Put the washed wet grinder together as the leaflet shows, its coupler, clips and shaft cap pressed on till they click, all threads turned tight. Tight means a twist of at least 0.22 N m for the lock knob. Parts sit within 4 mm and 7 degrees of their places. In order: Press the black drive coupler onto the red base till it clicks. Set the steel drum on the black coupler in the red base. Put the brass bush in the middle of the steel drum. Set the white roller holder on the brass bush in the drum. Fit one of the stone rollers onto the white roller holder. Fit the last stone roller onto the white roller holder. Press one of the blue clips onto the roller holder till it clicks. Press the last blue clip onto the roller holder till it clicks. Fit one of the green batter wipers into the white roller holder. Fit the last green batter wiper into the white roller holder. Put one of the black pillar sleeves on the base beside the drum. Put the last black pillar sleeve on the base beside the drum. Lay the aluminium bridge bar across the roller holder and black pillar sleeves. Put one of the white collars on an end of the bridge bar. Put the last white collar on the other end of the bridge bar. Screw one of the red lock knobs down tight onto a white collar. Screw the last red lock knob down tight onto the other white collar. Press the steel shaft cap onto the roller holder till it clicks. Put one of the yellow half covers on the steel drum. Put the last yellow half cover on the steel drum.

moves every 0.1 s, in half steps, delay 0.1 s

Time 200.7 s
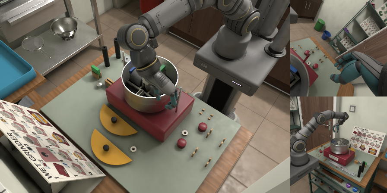C553 R515639346498600500577502437023t513521604i520557606m506557606e554590410

R457482552500512500500t500499501
R437486575500518500500t500499500
R420494594500526500500
R410502607500534500500
R403510612500544498500
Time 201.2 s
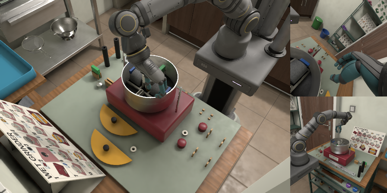C553 R506637357498600500571502430025t512520605i520558606m506558606e552589415

R401516612500554498500
R400524605500562500500
R405532600500570500500
R410538593500572500500
R415544587500574500500
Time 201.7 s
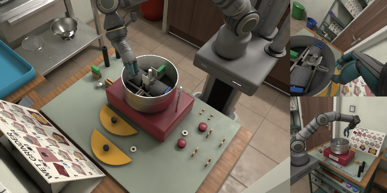C553 R485641381499600501536501407025t512520604i520558606m506558606e547588426

R418550582500574500500
R422556581500574500500
R424564581500574500500
R424570583500574500500
R421576586500572502500
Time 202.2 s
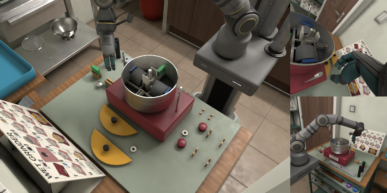C553 R470651396500600501490501400025t512520604i520558606m506558606e546589430

R423584589500566502500
R422590591500558502500e463544514
R425592589500550502500
R430590584500540502500
R439586575500530502500
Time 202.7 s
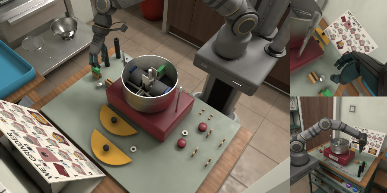C553 R455668414501600500448500415025t512520604i520558606m506558606e539596434

R454574557500520502500
R470556538500512500500
R483534519
R492516509500504502500
hold
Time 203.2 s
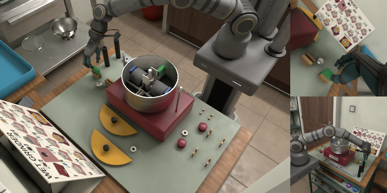C553 R446682425501600500436500423025t512520604i520558606m506558606e533607438

hold
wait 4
R500500498
hold
hold
R503510496
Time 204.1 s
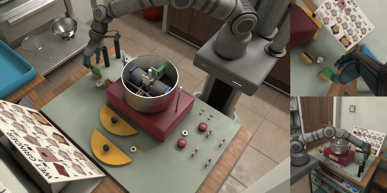C553 R445683426500600500435500424025t512520604i520558606m506558606e533607438

R503520496502500498500
R503528496
R500532498
R500530500
R500522500
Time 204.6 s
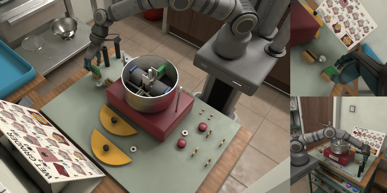C553 R446687425500600501435501424025t512520604i520558606m506558606e532609438

R500512500
hold
hold
Rt500503500i500496500m500496500
R500500498t500505500i500494500m500494500
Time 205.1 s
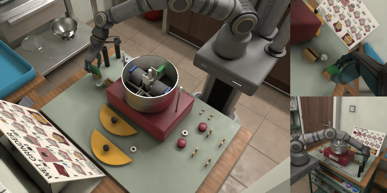C553 R446689425500600501435501424024t513521604i520557606m506557606e531611438

Rt500505500i500494500
Rt500505500i500493500m500494500
Rt500504500i500493500m500494500
Rt500504500i500493500m500494500
Rt500501499i499497499m500498499
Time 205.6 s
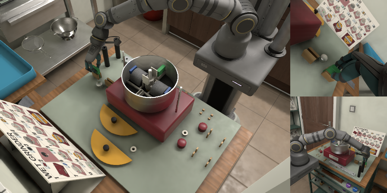C553 R446689425500600501435501424012t513525605i521549606m506550606e531611438

R500500500t501506498i499497498m500498498
Rt501510497i498496498m499497498
hold
R500498500
R500490500i499495498m500496498
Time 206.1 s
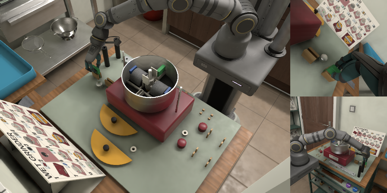C553 R446689425500600501435501424010t512526604i520549606m505549606e531611438

R500480500
R500464500
R500450498
R500444498
R500448498
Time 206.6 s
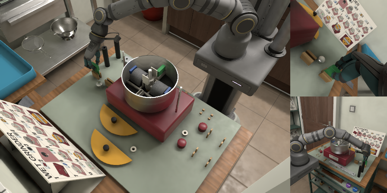C553 R446683425500600501435501424010t512526604i520549606m505549605e533607438

R500462500
hold
hold
hold
hold
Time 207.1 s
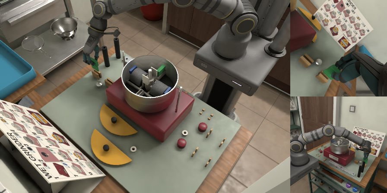C553 R446678425500600501435501424010t512526604i520549605m505549605e534605438

R500484498500496500500
R502464498500494500500
R509436495500490500500
R519412493500484500500
R536392488500476500500
R552384482500468500500
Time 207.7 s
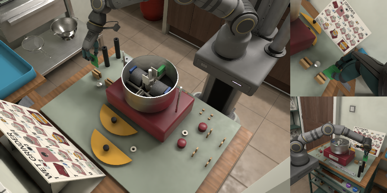C553 R447670425500600501439501421010t512526604i520549605m505549605e535602438

R567382476500460500500
R579388472498452498500
R588396468498442498500
R593404464500436498500
R591412462500432498500e534466489
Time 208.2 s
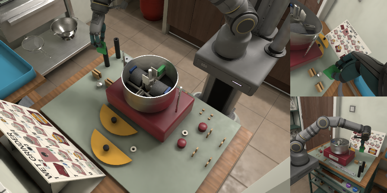C553 R460647420500600500463500407010t512526604i520549605m505549605e544590438

R590418460500430498500
R584424455500428498500
R577428448498428498500
R572438431498428498500
R567450414498428498500
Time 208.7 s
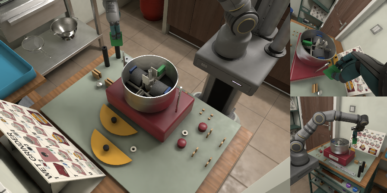C553 R479629410499600500515500401010t512526604i520549605m505549605e550584435

R562468395500430498500
R556484381500434498500
R549506374500440500500
R543530375498446500500
R536560388500456500500
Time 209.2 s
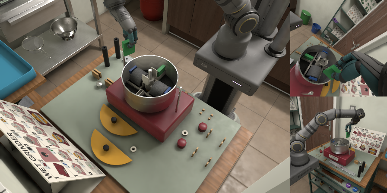C553 R490625388500600500558500419010t512526604i520549605m505549605e547589426

R530586406500464500500
R521602431500472500500
R513604456498478500500
R506588477
R502564490
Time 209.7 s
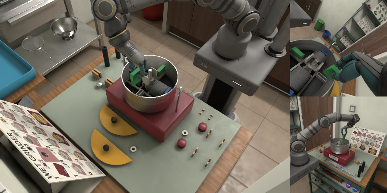C553 R495640373500600500574500433010t512526604i520549605m505549605e544594419

R501538496500498500500
hold
hold
hold
hold
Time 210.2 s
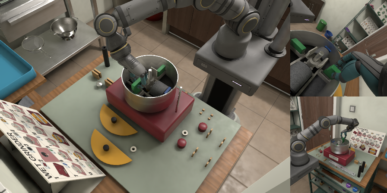C553 R495649371500600500576500435010t512526604i520549605m505549605e544595418

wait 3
R500498502t500509498i500496499m500497499
hold
hold
R500502502500500502500
R502504500502502502500
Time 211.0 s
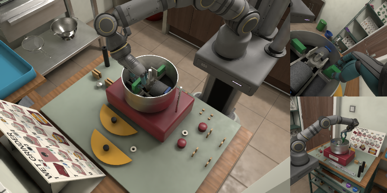C553 R495649372500600500576500435010t512527605i521549606m506550606e544595418

R502510500
R502514500
R500522500
R500528500
R500534500
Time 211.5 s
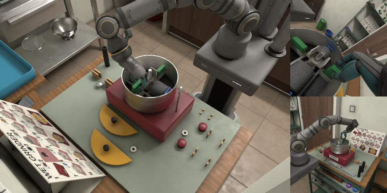C553 R495652372499600501576501435010t512527604i521549606m506550606e544595418

R500540502
R498538502
R500528502
R500516500t503509497m499496498
R500508500
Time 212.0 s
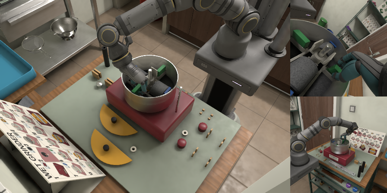C553 R495659372499600501576501435010t512527604i521549606m506549606e543596418

hold
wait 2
Rt501506498i499496499m500497499
Rt500502500i500499500m500499500
Rt500499500i500501500m500501500
Rt500499500i500501500m500501500
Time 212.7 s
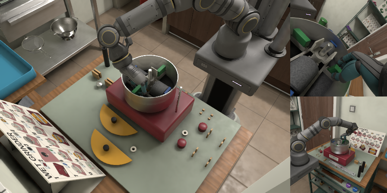C553 R495659372499600501576501435012t512525605i521550606m505550606e543596418

Rt500499500i500502500m500502500
Rt500498500i500503500m500503500
Rt500495500i500507500m500507500
Rt501496500m500506500
Rt501498500i499505499
Ri499502499
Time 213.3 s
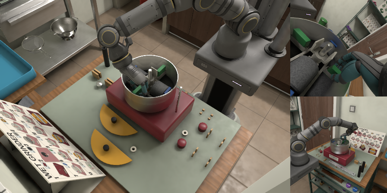C553 R495659372499600501576501435022t512521604i521556606m505556606e543596418

R500498500t500501500
R500492500
R500482500
R500462500
R500446502i500499500
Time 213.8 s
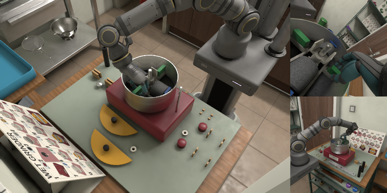C553 R495658372499600501576501435023t513522604i520558605m505557606e543596418

R498438512500502500500
R500436526500506500500t500497500i500502500m500503499
R497440554500512500500t500494500i500506500m500506499
R495444582500518500500
R491454608500526500500
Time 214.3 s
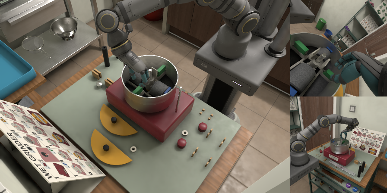C553 R495646377499600501573501432030t512518605i520560605m505561605e547590423

R486464623500534500500e532454550
R478480632500544500500e530462550
R470494635500552498500e525472547
R465508630500560498500
R460518623500566498500
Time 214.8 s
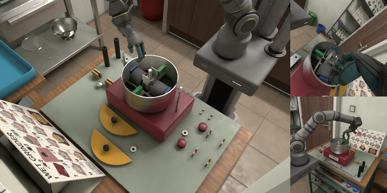C553 R491640402499600501551501414035t512516604i520563605m505563605e552582433

R459526617500568500500
R456532610500568500500
R454538610500570500500
R452544610500568500500
R447548611500566500500
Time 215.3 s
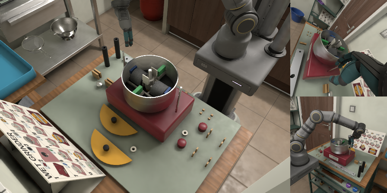C553 R484646423500600500511500401035t512516604i520563605m505563605e553581439

R445552613500562502500
R443558612500554502500
R446564611500544502500
R452570598500534500500
R459572580502526500500
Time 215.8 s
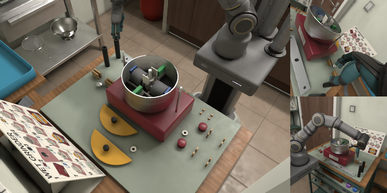C553 R472658448500600500468500405035t512516604i520563605m505563605e546588447

R471564554502518500500
R483552532502512502500
R492532515
hold
hold
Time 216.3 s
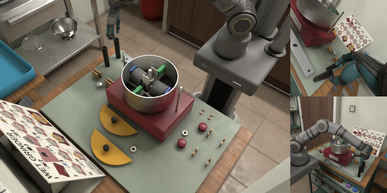C553 R467668458500600500458500409035t512516604i520563605m505563605e541594451

hold
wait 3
R501500496
hold
hold
hold
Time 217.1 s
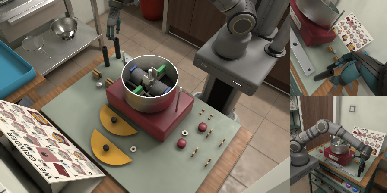C553 R467669458500600500457500410035t512516604i520563605m505563605e541594451

hold
R502510498
R504520499500502498500
R504532499
R502536498
R502532498
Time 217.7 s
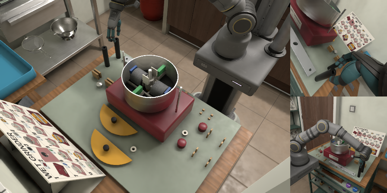C553 R468673457500600500457500410035t512516604i520563605m505563605e541595451

R500524498
R500514498
hold
hold
Rt500504500i500498500m500498500
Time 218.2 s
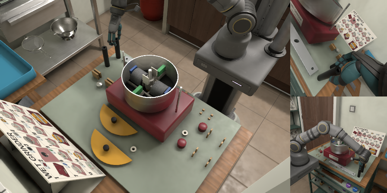C553 R468677457500600500457500410035t512516604i520563605m505563605e540596451

Rt500506500i500496500m500496500
Ri500496500
Rt500505500i500496500m500496500
Rt500504500i500496500m500496500
Rt500504500i500496500m500496500
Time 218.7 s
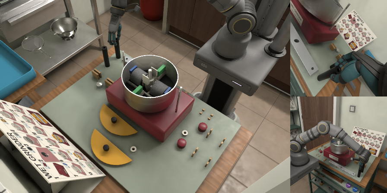C553 R468677457500600500457500410024t513522605i520558605m505559605e540596451

Rt500504500i500496500m500496500
Rt500499500i500496500m500496500
Rt500501500i499500500m500501500
Rt501506498i500499499m500499499
Rt501510497i500499499
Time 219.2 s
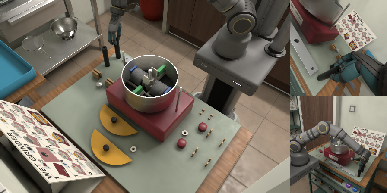C553 R468677457500600500457500410020t512523605i520555605m505556605e540596451

Rt501508498m500498499
Rt500506499i499497500m500497500
R500494500t500505499i499496499m500496499
R500486500
R500476500
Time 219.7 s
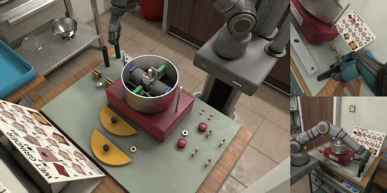C553 R468676457500600500457500410018t513525604i520555605m505556605e540596451

R500468498
R500464498
R500466498
R500474498
hold
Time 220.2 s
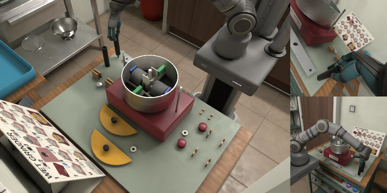C553 R468670457500600500457500410018t513525604i520555605m505556605e542594451

hold
hold
hold
R503486492
R509470483
R518446464
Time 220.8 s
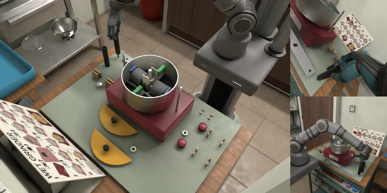C553 R468669457500600500457500410018t513525604i520555605m505556605e542593451

R529426448
R538410431
R546402418
R549400411
R552400407
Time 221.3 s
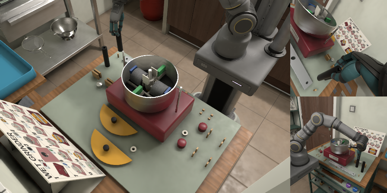C553 R474655447500600500456500410018t513525604i520555605m505556605e551583445

R552402405
R554406403
R557410402
R559414398
R562420395498498500500
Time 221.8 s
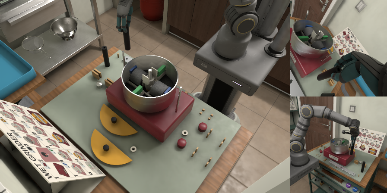C553 R484635428500600501456500410018t513525604i520555605m505556605e568573439

R566426391
R571436390
R573446388
R579456387
R581466388498500502500
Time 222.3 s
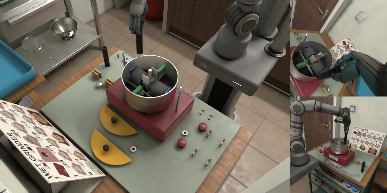C553 R498621406500600500457500410018t513525604i520555605m505556605e583569439

R585474386i500498500
R589480387
R591484387
R591490389
R586494396
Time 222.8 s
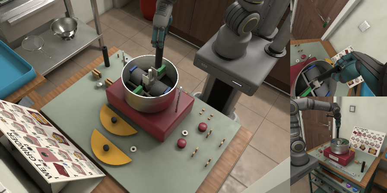C553 R517615380499600499457499410018t513525604i520555605m505556605e596568441

R578502407
R562508429
R545512451
R523510473
R510506485
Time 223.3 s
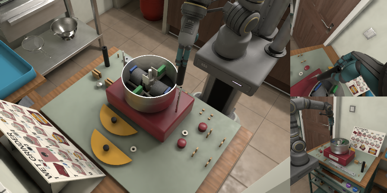C553 R529616365499600499457499410018t513525604i520555605m505556605e598568441

hold
hold
R498500500500500502500
hold
hold
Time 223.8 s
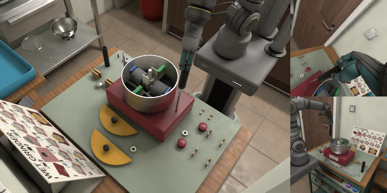C553 R531617363499600499457498410018t513525604i520555605m505556605e598568441

hold
R494500501498500498500
R490502500497500495500
R490510500
R492518501
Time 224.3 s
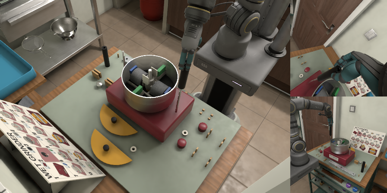C553 R530617363499600498457498410018t513525604i520555605m505556605e597568441

R496524501498500498500
R498526500
R498518500
hold
hold
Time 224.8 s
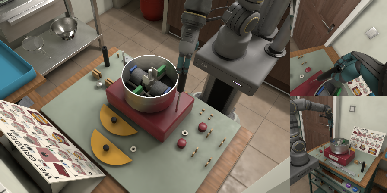C553 R530621363501600497457498410018t513525604i520555605m505556605e597568441

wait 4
R498500502
hold
hold
hold
R498518500
R498536500
R498558500
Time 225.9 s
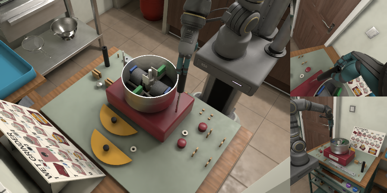C553 R530622364501600497457497410018t513525604i520555605m505556605e597568441

R498572500
R498582500
R498586502
R500586502
R498586502
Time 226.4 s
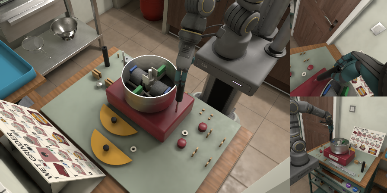C553 R530638364501600497457497410018t513525604i520555605m505556605e593568439

R498580502
R498572502
R498556502
R498540502t498505499i500497499
R498524502
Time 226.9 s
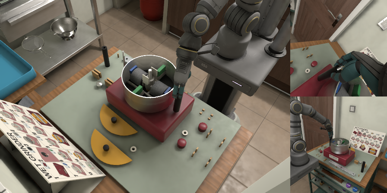C553 R530653364501600497457498410018t513525604i520555605m505556605e588568435

hold
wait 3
Rt500503500i500499500m500498500
Rt500499500i500499500m500499500
Ri500501500m500501500
Rt500498500i500502500m500502500
